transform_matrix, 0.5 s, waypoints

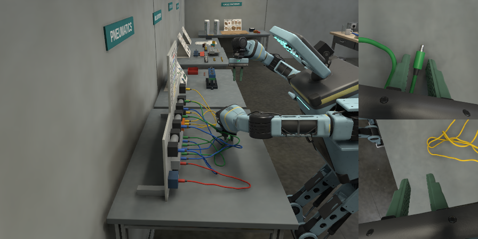R 411 -414 281, 2 24 -97, 100 -3 1, 27. L 474 -161 16, -19 -47 -86, -92 39 -1, 26. Base. Camera 654 1274 761, 6 -91 -40, -100 -6 -2
right matrix: 0.029 0.999 0.017 0.411 0.969 -0.033 0.245 -0.414 0.245 0.009 -0.969 0.281; gripper: 0.027
left matrix: -0.337 -0.921 -0.194 0.474 -0.792 0.389 -0.472 -0.161 0.510 -0.006 -0.860 0.016; gripper: 0.026
base: 0.000 0.000 0.000

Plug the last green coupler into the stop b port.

right matrix: 0.032 0.999 0.018 0.411 0.969 -0.036 0.243 -0.414 0.244 0.010 -0.970 0.280
left matrix: -0.345 -0.918 -0.198 0.474 -0.790 0.397 -0.467 -0.160 0.507 -0.004 -0.862 0.015; gripper: 0.000
base: 0.000 -0.001 0.000
